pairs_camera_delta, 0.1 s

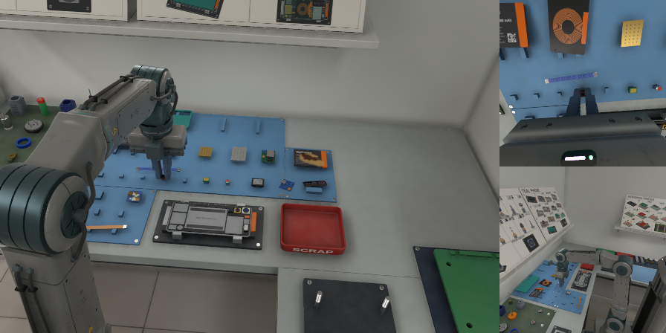R -192 14 933, -3 74 67, 100 7 -3, 9. Base. Camera 666, 3 -74 -67

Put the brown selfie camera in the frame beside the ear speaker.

position x=+1 y=-6 z=-6 grip=-1 | base forward=+0 left=+0 turn_left=+0.0
